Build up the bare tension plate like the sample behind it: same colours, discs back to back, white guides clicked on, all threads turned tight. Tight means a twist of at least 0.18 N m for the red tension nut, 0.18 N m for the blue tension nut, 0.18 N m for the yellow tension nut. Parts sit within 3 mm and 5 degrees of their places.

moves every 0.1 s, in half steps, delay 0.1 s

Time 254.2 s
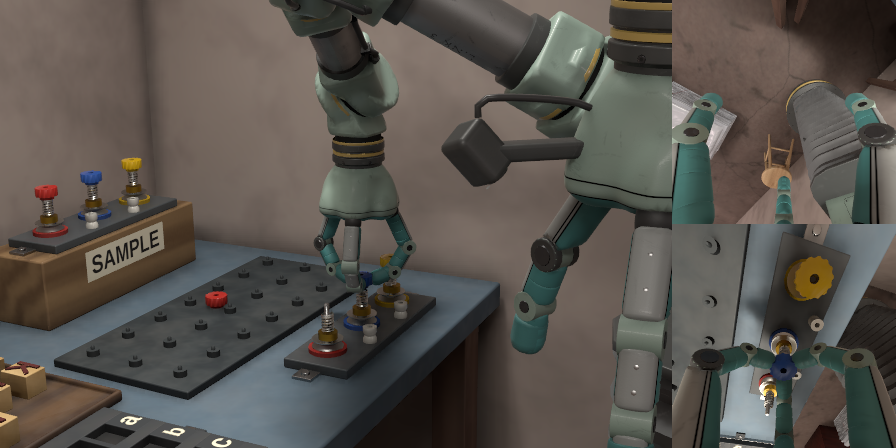C516 R509601538500600499558500419021t500481631i516509632m485509632e498502482 L540551363500600500442500581142t500582647i571459647m429459647e597508325

R503496501500642500500e468566463
R504496500500642500500
R504496500500644500500m513491490
R504496500500644500500
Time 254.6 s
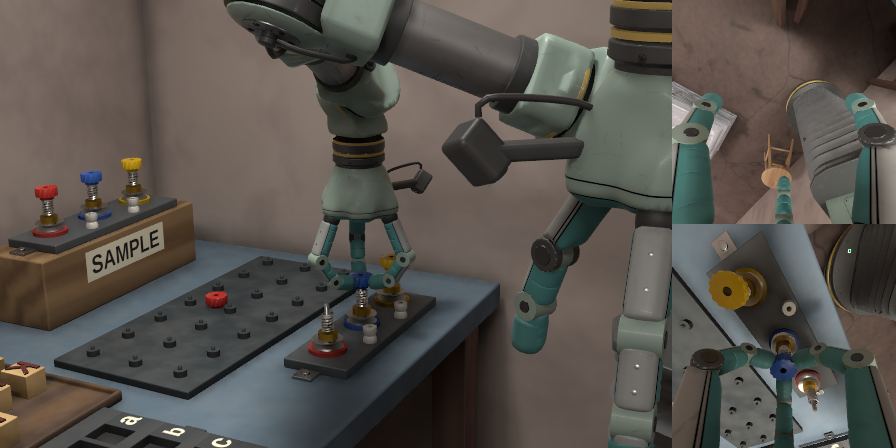C516 R508601538499600500484500401021t500481631i516509632m485509632e493512477 L540551363500600500442500581142t500582647i571459647m429459647e597508325

R504496500500644500500t500511493i484491488m515490488
R504496500500644500500t500513492i482490487m517489487e481570478
R504496500500644500500t500514491i481489485m519488485
R504496500500644500500
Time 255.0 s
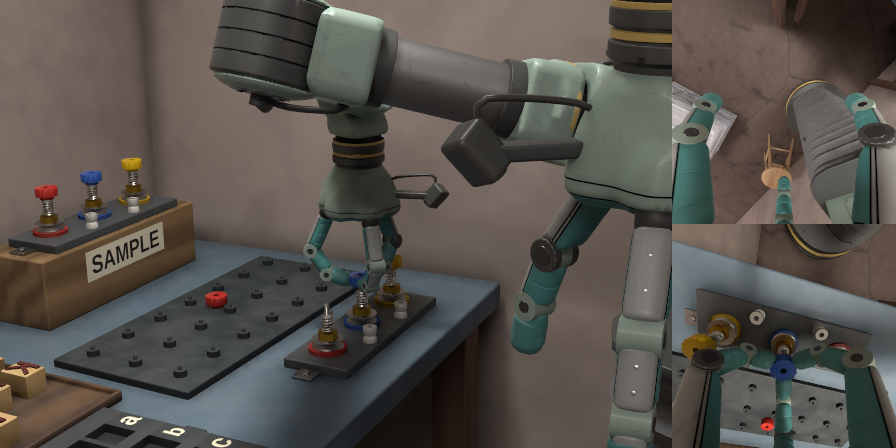C516 R508601538499600500418500442021t500481631i516509631m484508631e490524473 L540551363500600500442500581142t500582647i571459647m429459647e597508325

R504496500500642500500
R504496498500642500500
R505496497500644500500e493570490
R505496497500644500500
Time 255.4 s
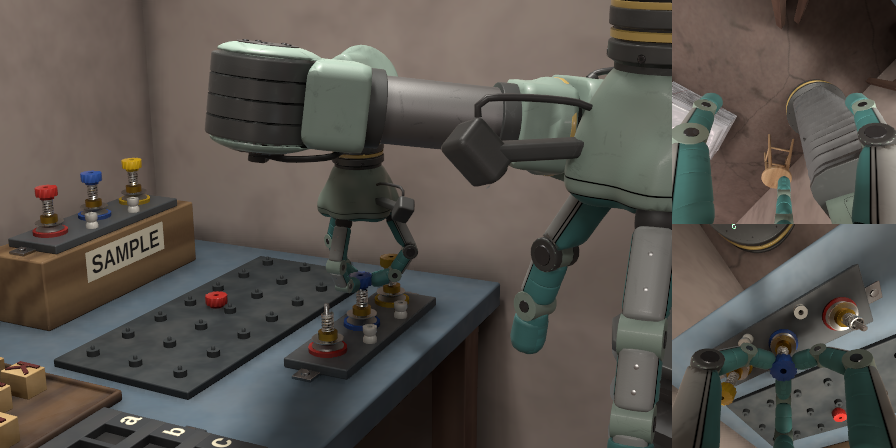C516 R508601538500600501401500517021t500481631i515509631m484508631e488536472 L540551363500600500442500581142t500582647i571459647m429459647e597508325

R505496497500644500500
R505494497500644500500
R504496498500644500500
R504496498500644500500
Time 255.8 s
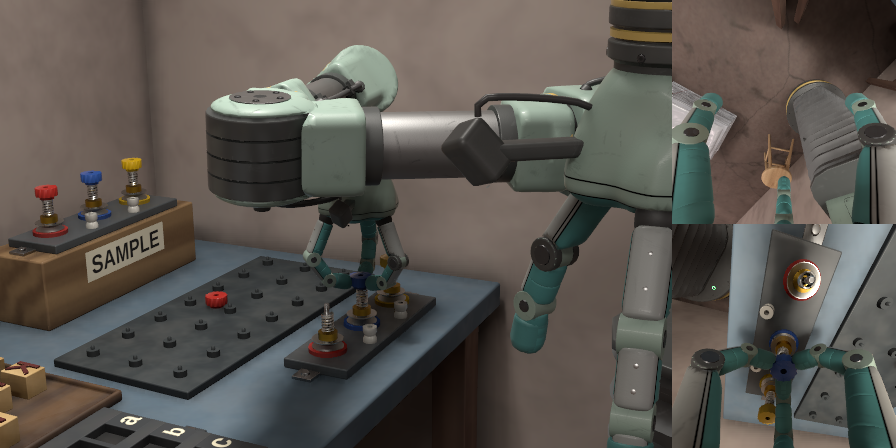C516 R508601538501600501435500576021t500481631i515510631m484509632e487544471 L540551363500600500442500581142t500582647i571459647m429459647e597508325

R504496498500644500500e502564504
R504496498501644502500
R504496498501644502500i482487485m519489484
R504496498501636502500
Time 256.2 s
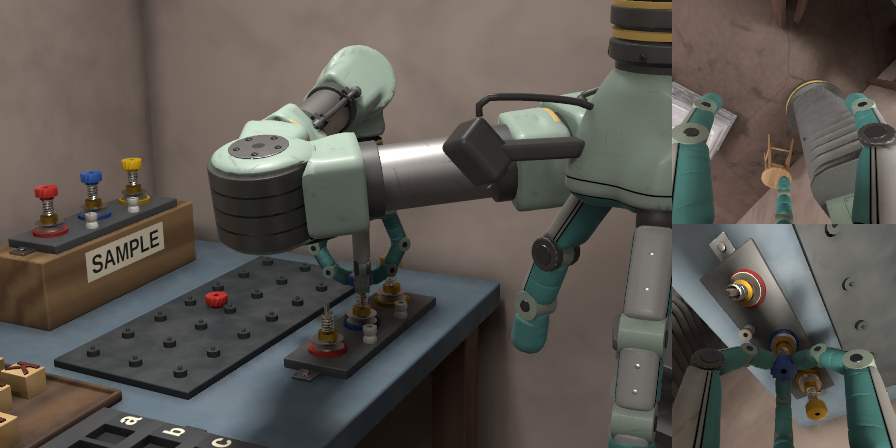C516 R509601538501600500518499598021t500481631i516509631m484509631e487557473 L540551363500600500442500581142t500582647i571459647m429459647e597508325

R504494498500600500500
hold
Rt500512492i483489487m517489487
Rt500513492i482489486m518489486
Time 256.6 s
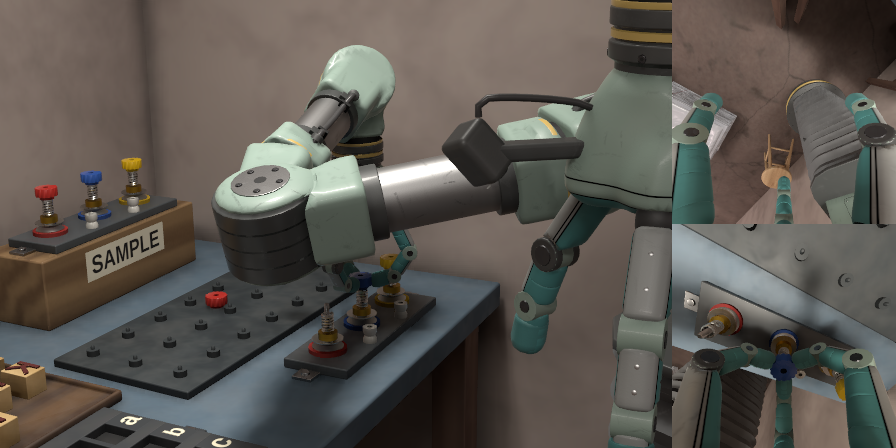C516 R509601538501600500556499583021t500481631i516509631m485509631e488562475 L540551363500600500442500581142t500582647i571459647m429459647e597508325

Rt500514491i481488485m518488485
hold
Rt500510493i485491489m514490489
R504496498500496500500t500504498i495496497m506497497
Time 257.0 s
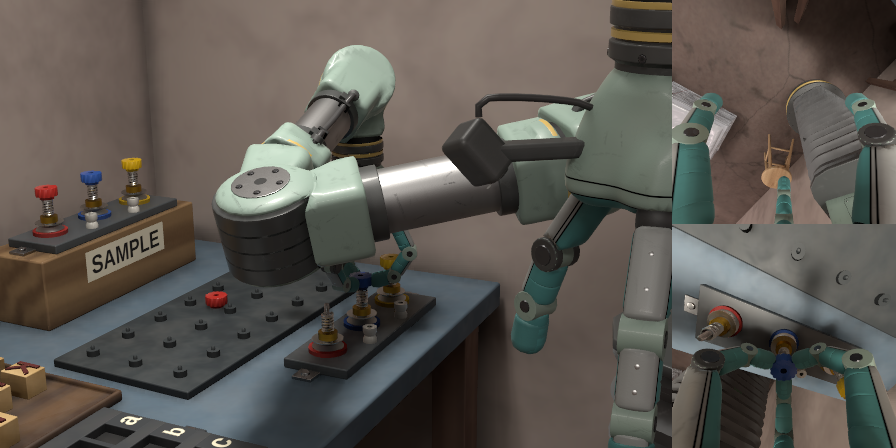C516 R509601538501600500558499581021t500481631i516509632m484509631e488562475 L540551363500600500442500581142t500582647i571459647m429459647e597508325

R504496498500486500500t500499500i501500500m500501500
R503496496500448500500t500498500i501501500m499501500
R502496499498408501500t500497500i502501500m498501500
R502496499498376501500t500497499i502500499m498501499e494444480
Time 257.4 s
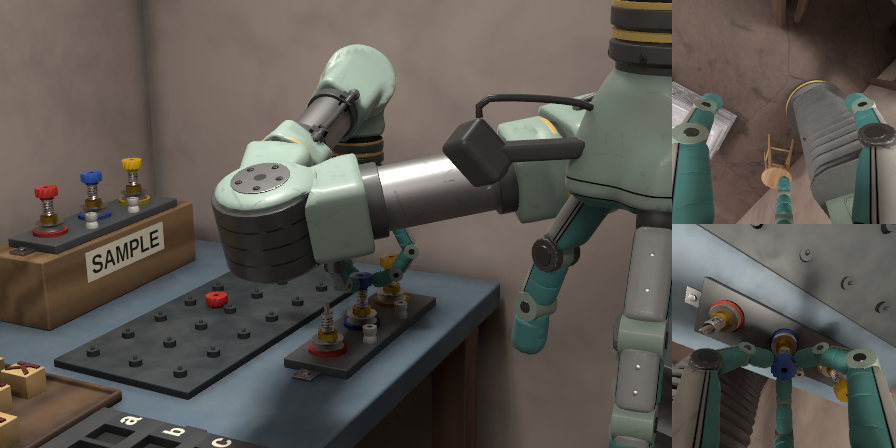C516 R509601538501600500546499589026t500479632i518511633m483510632e488561475 L540551363500600500442500581142t500582647i571459647m429459647e597508325

R502496499500362500500t500498500m498501499
R502496499500358500500i501500499m498501499
R503498501500358500500m499501500
R503498501500356500500
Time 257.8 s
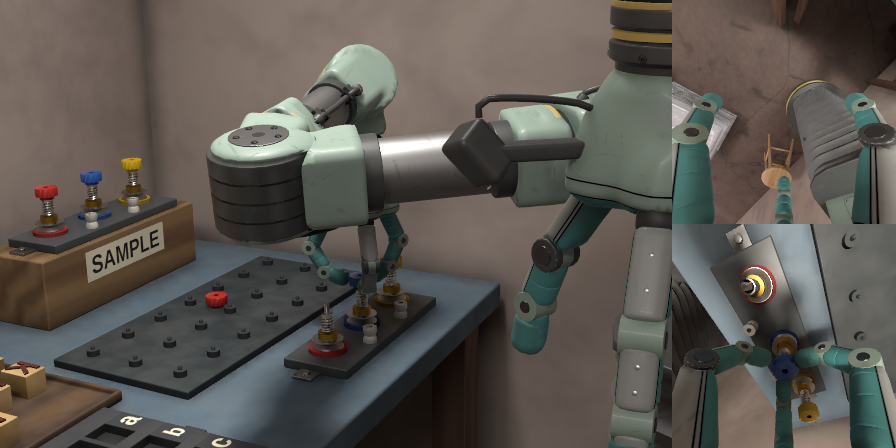C516 R509601538501600500464500593030t500476632i520511632m480511631e487550472 L540551363500600500442500581142t500582647i571459647m429459647e597508325

R503496501500356500500i501501501m499501501e502430487
R502496499500356500500
R502496499500356500500t500499501
R504496498500356500500
